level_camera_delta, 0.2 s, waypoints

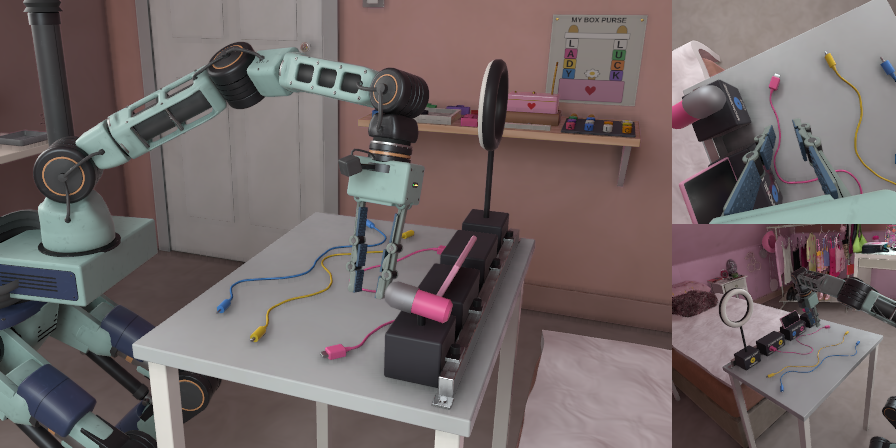R 50 410 916, -15 96 -24, -85 0 52, 33. Base. Camera 488, 0 33 94, 100 0 0

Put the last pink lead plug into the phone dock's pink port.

R489504475503518498500 B500500500
